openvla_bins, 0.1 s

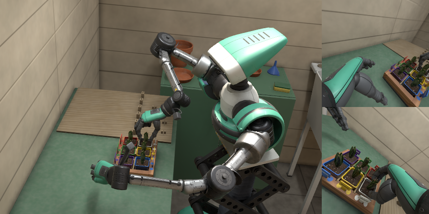R -63 122 1712, -23 85 47, -97 -18 -14, 32, tips 15 22 124, 24 69 126, 6 68 126, -10 40 59, -22 40 53. L -169 231 1475, 23 30 93, 91 28 -31, 96, tips 15 12 123, 21 -106 124, 4 -106 125, -13 -107 122, -28 -104 102. Base. Camera 1964, 7 -85 -52

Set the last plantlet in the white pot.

129 127 127 128 128 128 90 128 128 128 128 128 128 129 128 128 128 128 128 128 128 128 128 128 128 128 128 128 255 128 128 128 128 128 128 128 128 128 128 128 128 128 128 128 128 128 128
